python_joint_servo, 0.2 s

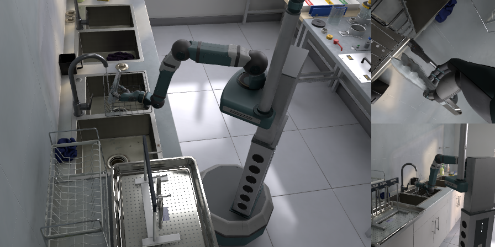R joints -19 81 87 -88 -88, 718 196 138, 94 -31 12, 29 95 14, 26, tips 15 26 125, 24 68 125, 6 65 126. Torso joints 772. Base. Camera -214 1374 1376, 28 -65 -71, -89 -45 7
arm.servo_j([-0.337, 1.410, 1.517, -1.536, -1.534])
arm.gripper.move(0.026)
arm.move_thumb(0.015, 0.026, 0.125)
arm.move_index(0.024, 0.068, 0.125)
arm.move_middle(0.006, 0.065, 0.126)
torso.move(0.772)
base.move(0.000, 0.000, 0.000)

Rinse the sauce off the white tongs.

arm.servo_j([-0.322, 1.435, 1.467, -1.533, -1.524])
arm.gripper.move(0.011)
arm.move_thumb(0.015, 0.028, 0.125)
arm.move_middle(0.006, 0.062, 0.125)
